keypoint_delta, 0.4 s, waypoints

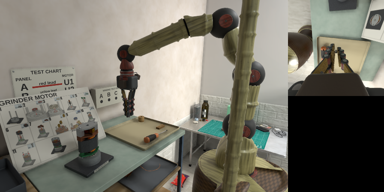R -77 272 831, 1 100 1, -85 0 53, 8. Camera 440, 0 22 97, 100 0 0

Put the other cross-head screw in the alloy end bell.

R426461414495500512502500485
